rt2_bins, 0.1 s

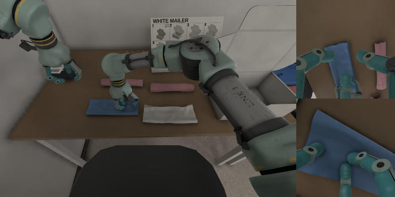R 488 121 20, 0 0 -100, 0 100 0, 31, tips 0 -47 147, 11 6 147, -10 6 147. L 495 313 199, 17 10 -98, 93 32 20, 40, tips 0 28 147, 25 -14 146, -25 -14 147. Base. Head 0 50. Camera 103 3 533, 64 0 -77, 0 -100 0

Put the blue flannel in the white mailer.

0 128 128 127 128 128 128 198 128 128 128 128 128 128 128 128 128 128 128 128 128 128 128 182 128 128 128 128 128 128 128 128 128 128 128 128 128 128
